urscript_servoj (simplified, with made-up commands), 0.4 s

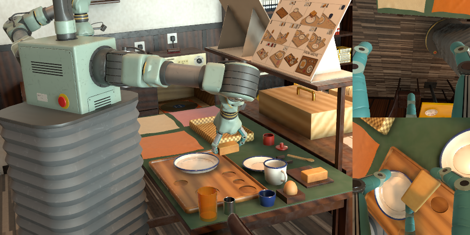R joints 78 86 -104 126 -117 45 -28, 389 -339 100, 36 36 -86, -42 -76 -50, 82, tips 0 -49 146, 43 21 147, -45 22 147. L joints 112 64 -85 114 -124 140 -91, 393 343 360, 0 0 -100, 0 -100 0, 142, tips 0 82 147, 71 -41 147, -71 -41 147. Torso joints 381. Base. Camera -961 -1205 702, 75 60 -30, 61 -79 -6
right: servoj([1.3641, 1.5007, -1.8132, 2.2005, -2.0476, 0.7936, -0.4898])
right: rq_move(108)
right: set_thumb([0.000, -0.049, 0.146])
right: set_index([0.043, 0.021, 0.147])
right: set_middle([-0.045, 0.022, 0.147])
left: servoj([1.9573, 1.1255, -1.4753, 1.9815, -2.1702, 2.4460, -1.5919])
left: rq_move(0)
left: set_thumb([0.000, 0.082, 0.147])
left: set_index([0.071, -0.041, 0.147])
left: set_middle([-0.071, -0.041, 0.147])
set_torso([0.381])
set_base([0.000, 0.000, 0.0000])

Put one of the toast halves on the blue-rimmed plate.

right: servoj([1.4064, 1.4560, -1.9732, 2.3746, -2.3559, 0.7775, -0.1329])
right: rq_move(135)
right: set_index([0.031, 0.019, 0.145])
right: set_middle([-0.033, 0.019, 0.146])
set_base([0.000, 0.000, 0.0004])
